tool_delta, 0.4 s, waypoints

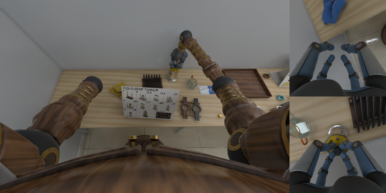R 278 778 701, 0 100 0, -45 0 89, 19, tips 0 -20 177, 19 0 177, 1 19 177, -20 0 177. L -615 739 92, -32 87 36, 92 19 35, 38, tips 0 29 179, 29 0 179, 0 -29 179, -29 0 179. Base. Camera 951, 0 89 45, 100 0 0

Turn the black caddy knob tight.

R499499500500500526486t500523485i469499478m498468477r533499476 L500500500500500500500t500500500i500500500m500500500r500500500 B500500500
